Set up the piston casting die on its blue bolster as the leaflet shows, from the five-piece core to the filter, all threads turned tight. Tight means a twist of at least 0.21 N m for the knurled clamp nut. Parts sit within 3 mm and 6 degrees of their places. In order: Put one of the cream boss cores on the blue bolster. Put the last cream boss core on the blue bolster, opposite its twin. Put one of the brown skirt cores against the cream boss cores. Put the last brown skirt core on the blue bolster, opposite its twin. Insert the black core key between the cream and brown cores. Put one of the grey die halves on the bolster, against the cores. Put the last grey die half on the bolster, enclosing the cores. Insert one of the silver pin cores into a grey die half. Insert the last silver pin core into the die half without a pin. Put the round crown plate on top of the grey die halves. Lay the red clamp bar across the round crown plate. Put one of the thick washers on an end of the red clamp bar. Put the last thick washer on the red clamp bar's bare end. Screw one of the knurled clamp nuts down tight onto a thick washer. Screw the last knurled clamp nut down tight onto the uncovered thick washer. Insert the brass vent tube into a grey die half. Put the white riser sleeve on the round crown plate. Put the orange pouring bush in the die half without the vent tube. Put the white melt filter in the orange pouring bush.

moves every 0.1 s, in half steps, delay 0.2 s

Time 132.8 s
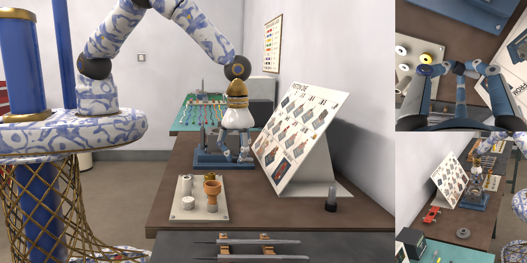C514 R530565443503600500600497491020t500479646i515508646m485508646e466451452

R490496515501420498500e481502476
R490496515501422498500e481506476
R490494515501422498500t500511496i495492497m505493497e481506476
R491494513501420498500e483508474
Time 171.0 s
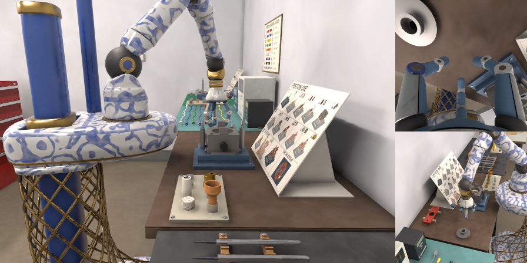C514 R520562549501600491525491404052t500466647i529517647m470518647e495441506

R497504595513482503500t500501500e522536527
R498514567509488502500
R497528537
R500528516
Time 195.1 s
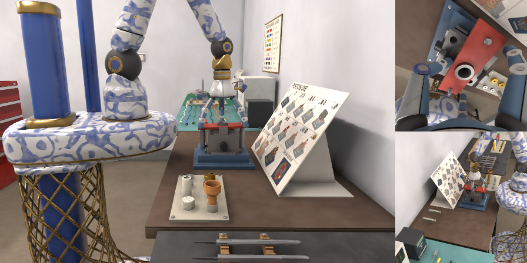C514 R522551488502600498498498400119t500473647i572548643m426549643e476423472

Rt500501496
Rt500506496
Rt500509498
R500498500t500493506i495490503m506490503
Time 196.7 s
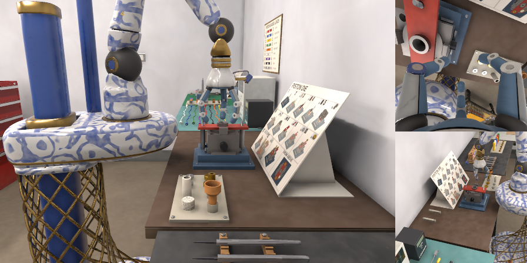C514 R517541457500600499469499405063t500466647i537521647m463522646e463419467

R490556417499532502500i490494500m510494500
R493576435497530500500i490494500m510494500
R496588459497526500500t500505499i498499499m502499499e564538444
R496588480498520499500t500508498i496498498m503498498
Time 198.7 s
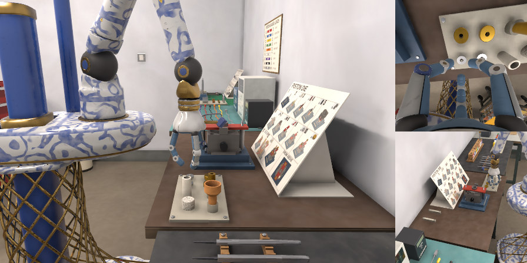C514 R495567439500600500440500420032t500476647i521512647m479512647e464431451

hold
hold
hold
R503518500
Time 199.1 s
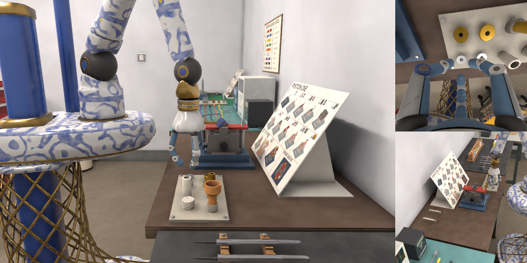C514 R495568439500600500440500420032t500476647i521512647m479512647e464431451

R503536500502498501500
R503546500
R501542498
R498524499
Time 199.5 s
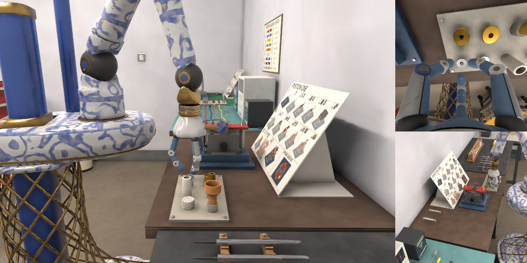C514 R496574439499600501440501420032t500476647i521512647m479512647e469436449

R500508500
hold
hold
Rt500504500i497498500m502498500
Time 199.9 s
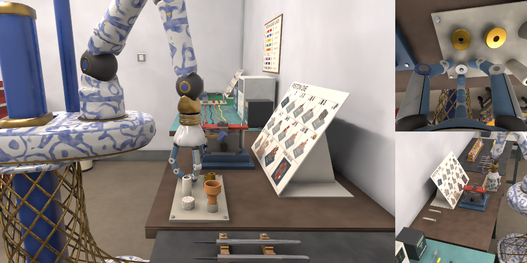C514 R496577439500600501440501420032t500476647i521512647m479512647e472438448

Rt500506500i495497500m504497500
Rt500506500m504497500
Rt500506500i495497500m505497500
Rt500506500i495497500m505498500
Rt500501500i499499500m503499500
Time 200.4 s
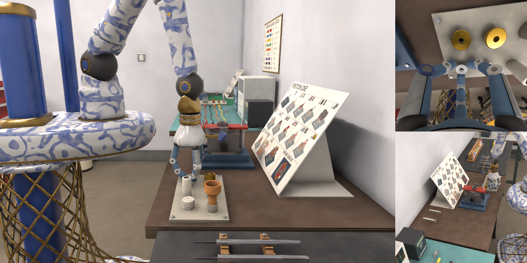C514 R496577439500600501440501420022t500482647i517510647m483510647e472438448

Rt500504498i495497497m505497497
Rt500505497i493496496m506496496
hold
hold
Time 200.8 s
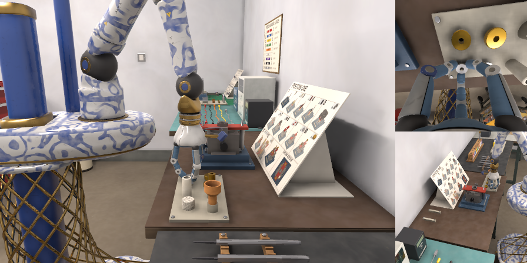C514 R496577439500600501440501420019t500484647i516509647m484509647e472438448

Rt500504498m506498498
hold
hold
R500490500
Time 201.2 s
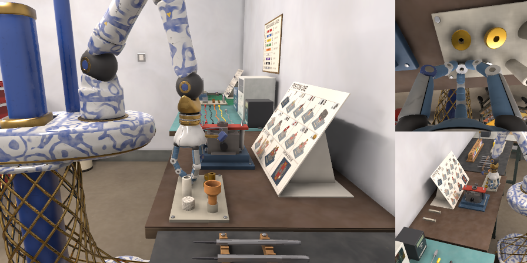C514 R496577439500600501440501420019t500484647i515509647m484509646e472438448

R500476500
R500462503
R501452508500498500500
R505442528500492500500
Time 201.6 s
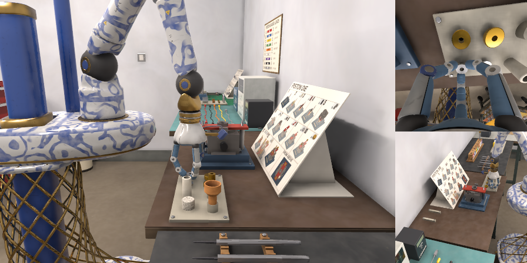C514 R496574439500600501440501420019t500484647i515509647m484509647e468435449

R511438552500484500500
R515438574500474500500
R517442584500466500500
R516442588500462500500
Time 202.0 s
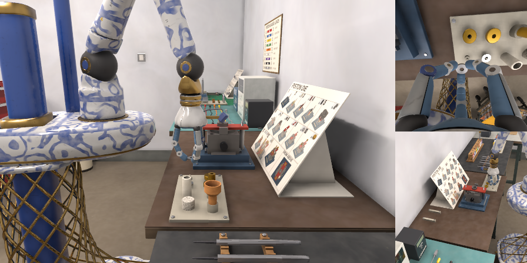C514 R497562447500600500447500415019t500484647i515509647m484509647e460427459

R518444590500462500500
R518444590502464501500
R519444588503464500500
R517446584503466500500
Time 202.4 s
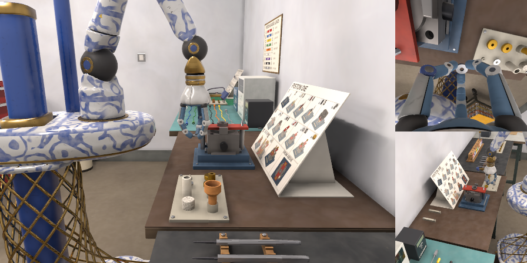C514 R500550465500600499472499404019t500484647i515509647m484509647e451421469

R517454578503470500500
R513476564502480501500
R511500549502488501500e514504499
R506522529
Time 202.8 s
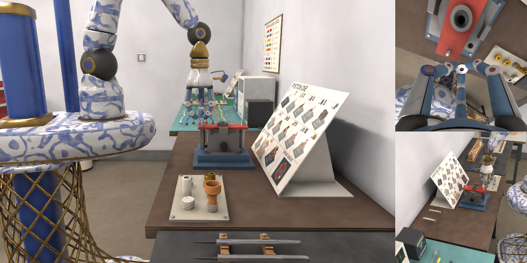C514 R503539481501600499495499400019t500484647i515509647m484509647e447420474

R504532511
R500524503
hold
hold
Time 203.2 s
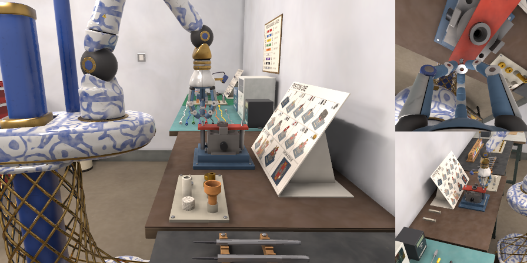C514 R504544487500600500498500400019t500484647i515509647m484509647e452421473

hold
hold
R500504500498500499500
R500508500496498499500
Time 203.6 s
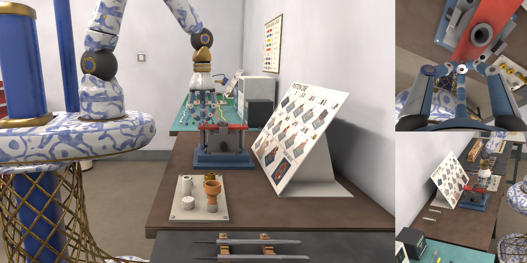C514 R504544487500600500498500400019t500484647i515509647m484509647e452421473

R502508501
R500508500
R500508500
R500510500
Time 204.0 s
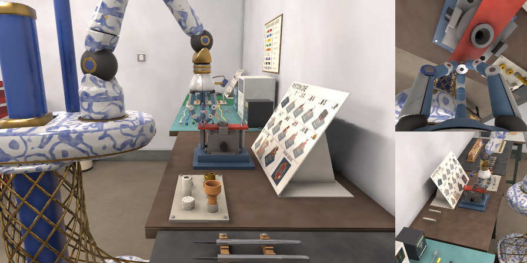C514 R505546487501600498499498400019t500484647i515509647m484509647e454422473

R500510500
R500508500
R500508500
R501508498
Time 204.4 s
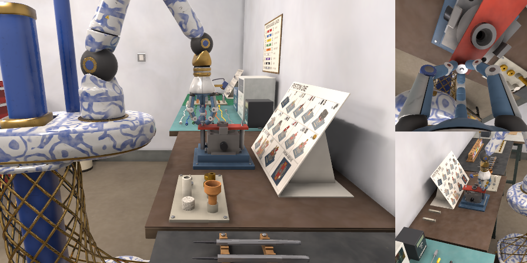C514 R504548487501600498499498400019t500484647i515509647m484509647e455423473

hold
R500500500
hold
hold
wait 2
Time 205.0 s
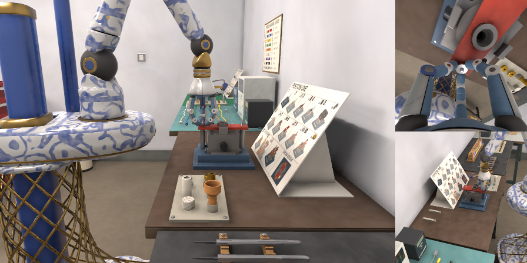C514 R505549487501600498499498400018t500484646i515509647m484509647e456423473

hold
Rt500503499i495497497m505498498
Rt500501499i498499499m502499499
Rt500499500i501500500m499500500
Rt500499500i501501500m499501500
Rt500498500i502501500m498501500
Rt500497500i502501500m498502500
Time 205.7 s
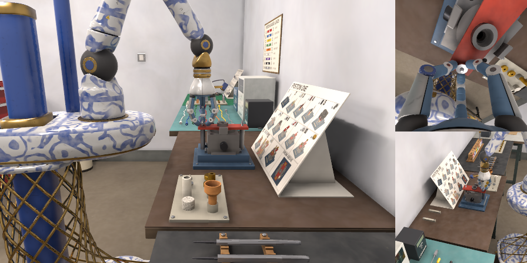C514 R505549487501600498499498400021t500483646i517510647m483509647e456423473

Rt500493500i504503500m495503500
Rt500491500i505503500m494504500
Rt500492500
Rt500494500i502501500m498501500
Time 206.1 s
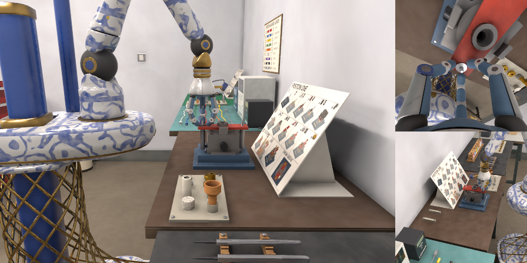C514 R505549487501600498499498400031t500477646i520512647m479512647e456423473

Rt500499500
Rt500502500
hold
hold
Rm501500500
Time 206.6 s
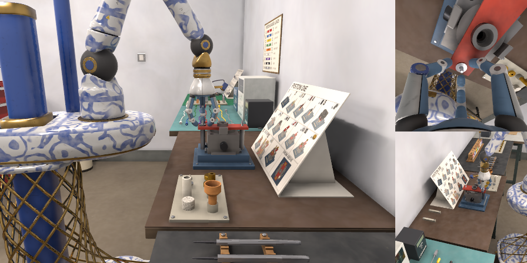C514 R505549487501600498499498400036t500473646i522513647m477513647e456423473

R498496499t500502500i499499500m502499500
R498482499t500502499i496497498m504498498
R500464497t500504499i493496498m506497498
R499452489500502500500t500500501i501500500m500500501
R497452476500504503500i502501501m498501501
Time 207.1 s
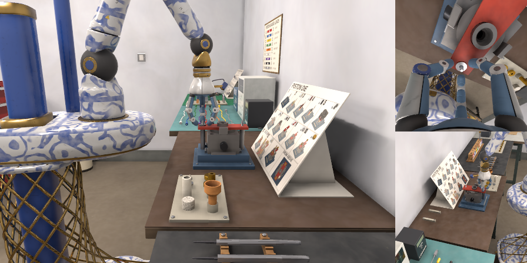C514 R504546486501600498499498400031t500476646i520511646m480512646e453422474

R493476457500508503500t500499501
R490506435500512500500
R487532417500518500500
R484544406502522501500
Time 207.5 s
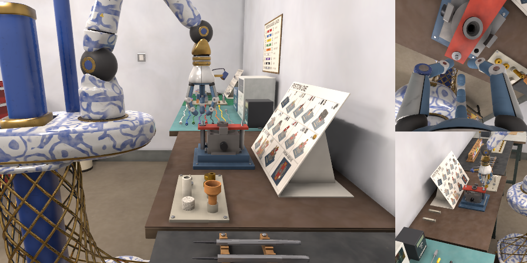C514 R503539480500600498495498400032t500476647i520511646m479512646e447420473

R483550401502524501500
R482552399500524500500
R483552398497524500500
R483550398499526502500
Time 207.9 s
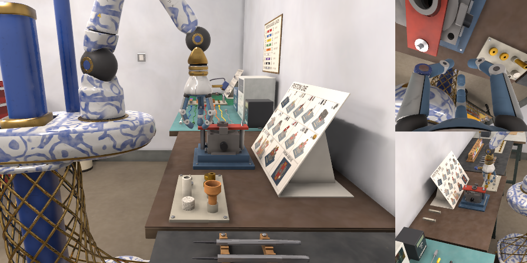C514 R500549461499600500479500402032t500476647i520512647m479512646e453422465

R483550398500526500500
R483552401498524499500e527532433
R485550410498518499500
R486546427497510500500
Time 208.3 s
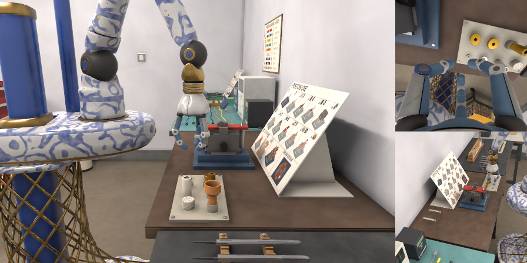C514 R497560440499600501461501408032t500476647i520512647m479512646e459429452

R493542454497506500500
R499538480
R500524494
hold
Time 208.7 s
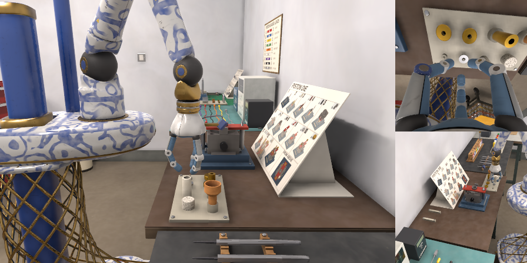C514 R495569427499600501454501411032t500476647i520512647m479512646e464435443

hold
hold
R502512501501498498500
R502522501
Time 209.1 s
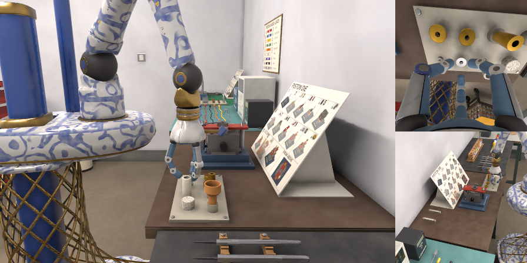C514 R495571426499600501454500411032t500476647i520512647m479512646e465436443

R500526500
R500524500
R500516500
hold
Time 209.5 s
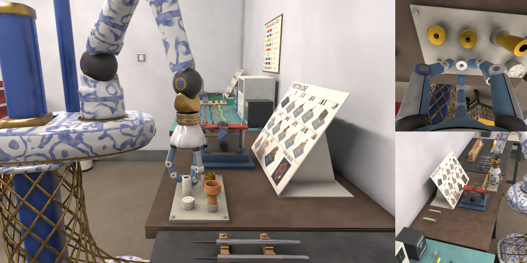C514 R495576427500600502455501411032t500476647i520512647m479512646e468439440

R500500500
hold
Rt500503500i498499500m502499500
Rt500506500i496498500m504498500
Ri496498500
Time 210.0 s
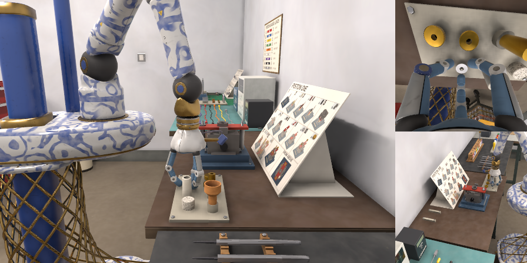C514 R495577427500600501455501411031t500477647i520511647m479512646e468440440

Rt500506500i496498500m504498500
Rt500506500i496498500m504498500
Rt500506500i496497500m504498500
Rt500502499i497498499m502498499
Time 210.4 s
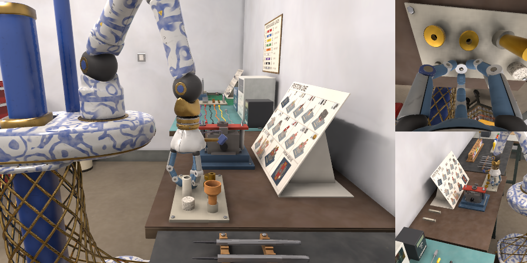C514 R495577427500600501455501411021t500483647i516510647m483510647e468439440

Rt500505497i494496496m505496497
hold
hold
hold
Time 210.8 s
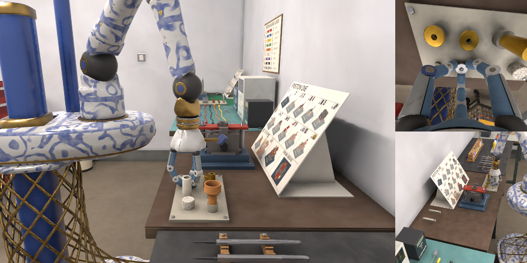C514 R495577427500600501455501411019t500484647i515509646m484510646e468439440

R500488500
R500476500
R503460503
R511448509500498500500
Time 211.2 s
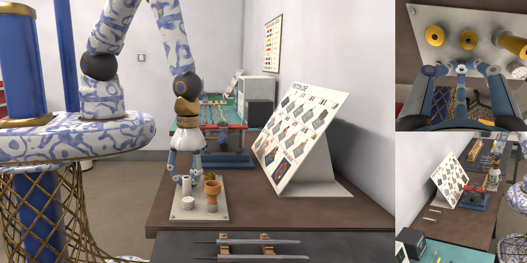C514 R495575427500600501455501411019t500484647i515509646m484510646e467438441

R531446525500492500500
R551450542500488500500
R571456556502480501500
R581458568502474501500e513496530
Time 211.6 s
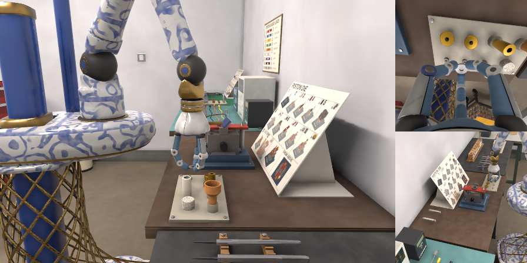C514 R501564431500600501459501409019t500484647i515509646m484510646e463432448

R585458573500470500500
R581460578500470500500
R573460584502470501500
R566460589503470500500
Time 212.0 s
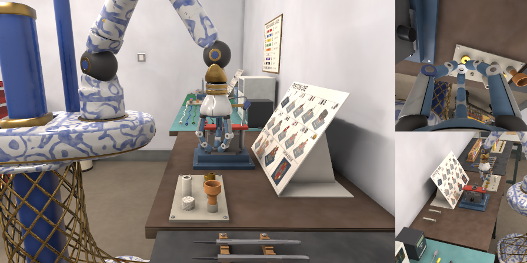C514 R518555446499600500479500402019t500484647i515509646m484510646e467431455

R559460594501470498500
R552460598500470500500
R547460602500470500500
R541462599500474500500e513506527
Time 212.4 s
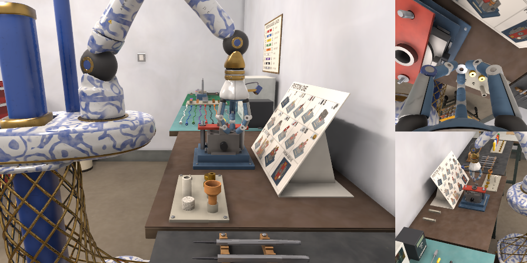C514 R530546466499600500501500400019t500484647i515509646m484510646e470431463

R532470586501482498500
R526482568503490500500i495497498m505498497
R517504541
R509522521500498500500
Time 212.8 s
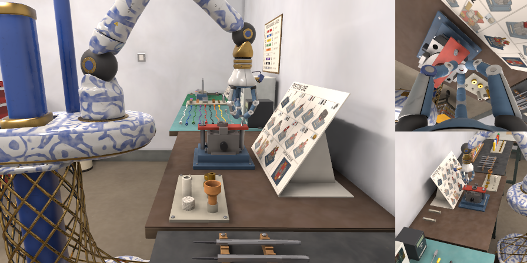C514 R537540484499600501515501401019t500484647i515509646m484510646e473433468

R503520505
R499508502
hold
hold
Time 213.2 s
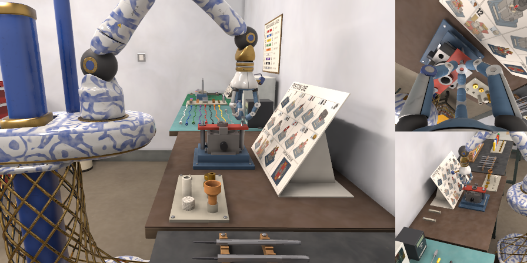C514 R539543486498600500516501401019t500484647i516509646m484510645e476435470

hold
R501504498505502497500
R500508497508502494500
R498508499
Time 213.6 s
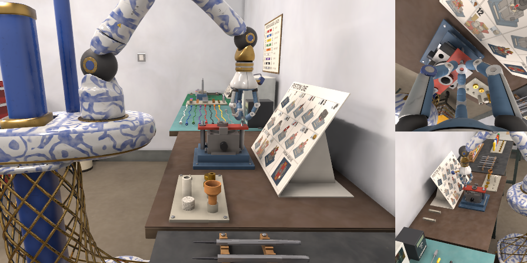C514 R539544486499600502515502401019t500484647i516509646m484510645e475435469

R497510500
R500510500
R501510498
R500510500
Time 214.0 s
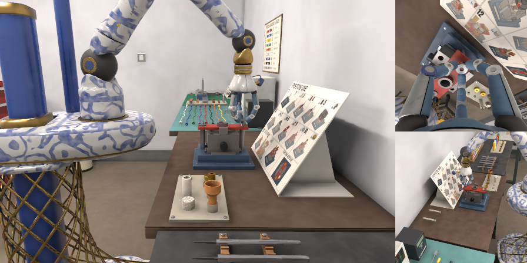C514 R538546486501600504515504401019t500484647i516509646m484510645e475435468

R500510500i495496498m504497499
R500510500
R500510500
hold
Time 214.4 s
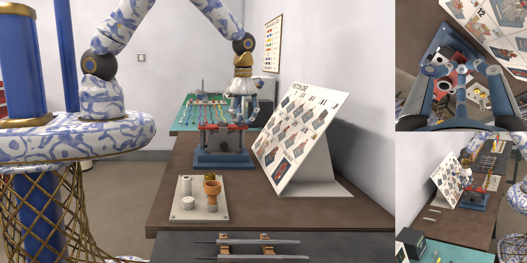C514 R539548486501600504515504401019t500484647i516509647m484510646e477436468

R500500500
hold
hold
hold
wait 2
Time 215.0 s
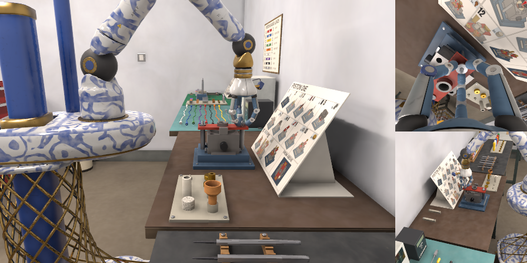C514 R539548486501600504515504401019t500484647i516509647m484510646e477436468

Rt500503498i496498498m503497498
Rt500501499i499499499m501499499
Rt500499500i501500500m499500500
Rt500499500i501501500m499501500
Rt500498500i502501500m498501500
Rt500498500i503501500m497502500
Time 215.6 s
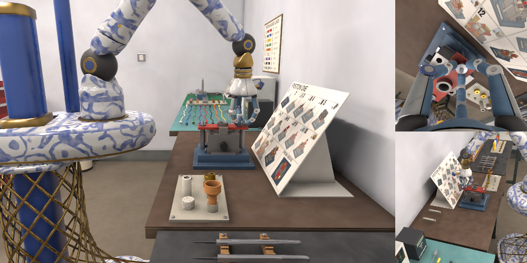C514 R539548486501600504515504401021t500483647i517510647m483510646e477436468

Rt500493500i506503500m494503500
Rt500492500i506504500m492504501
Rm492504501
Ri501501500m493504501
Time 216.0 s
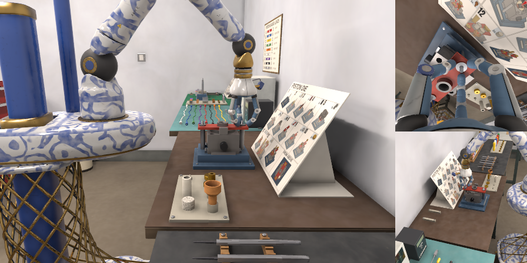C514 R539548486501600504515504401032t500476647i521512646m479513646e477436468

Rm494503501
Rm495502501
hold
hold
R500482500t500499500i501500500m496502501
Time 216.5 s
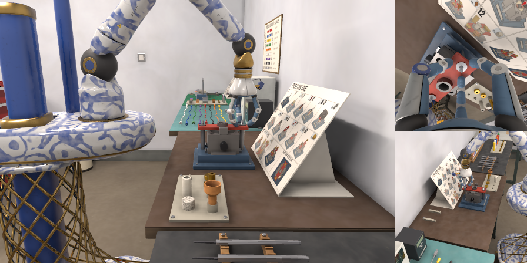C514 R539548486501600504515504401039t500474647i523513646m474515646e477436468

R500462497
R496448486500494500500m501499500
R494450473500484500500m505497500
R491474455500470500500
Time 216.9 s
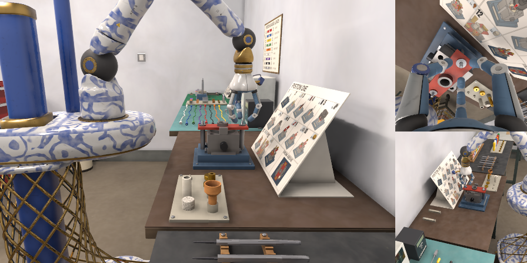C514 R538542485501600504517504401042t500473647i523513646m471517647e473433468

R487502441499458502500
R487520433499446502500
R484528433499438502500
R480530435499436502500
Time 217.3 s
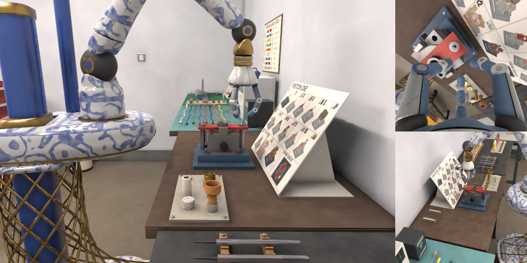C514 R536540474500600504544503410039t500473647i523513646m476514647e470432462

R477530438500434500500
R474530438498434499500e492510451
R469532441497434500500e489510451
R464532444498436499500
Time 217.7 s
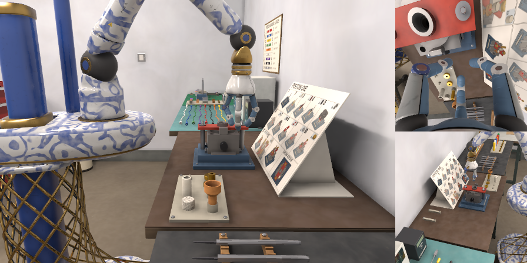C514 R531547460499600503581503441038t500473647i523513646m476514647e469434452

R458530448498436499500
R454530449498436499500
R451530452499434502500
R449530455500434500500
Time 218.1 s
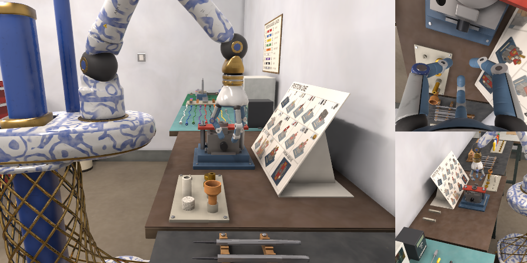C514 R523553449499600501599501485038t500473647i523513646m476514647e465435444

R449532455498438499500
R450542460498448499500
R458554466500458500500
R473554479500476500500e508528470
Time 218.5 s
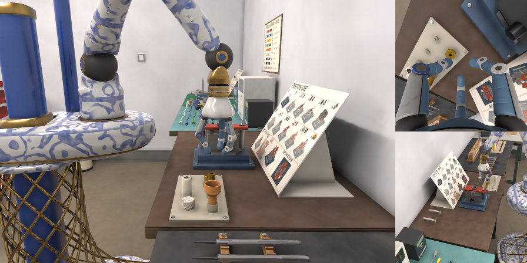C514 R512561440499600501596500529038t500473647i523513646m476514647e461437436

R488546490
R497526497497498500500
hold
R499500502500500500500
